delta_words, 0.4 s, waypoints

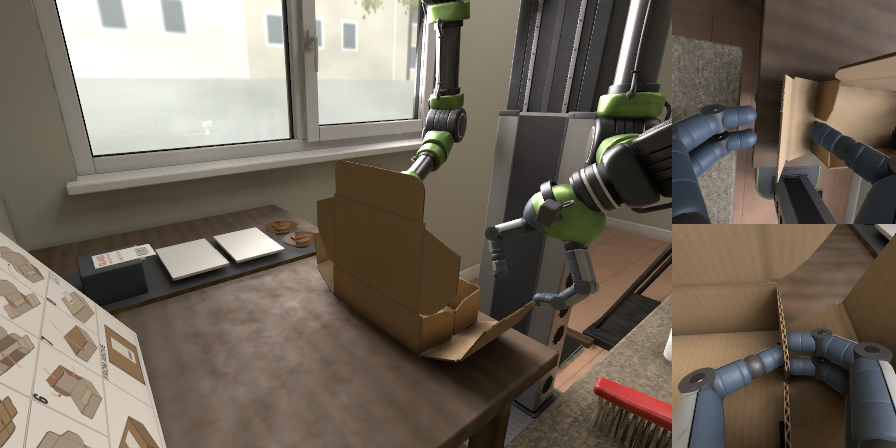R 28 367 716, -72 50 -47, -58 -7 81, 0, tips 0 -6 129, 12 8 130, -12 8 128. L 243 255 434, -38 92 -3, -57 -21 80, 46, tips 0 32 130, 12 -31 130, -12 -31 130. Base. Camera 410, -1 34 94, 100 2 0

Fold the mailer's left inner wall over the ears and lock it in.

R right 0 tipleft 1t500513491i500483486m500487493 L right 12 down 60 near 44 tipaway 8 ccw 2 tipleft 13 open 1t500500500i500500500m500500500 B500500500
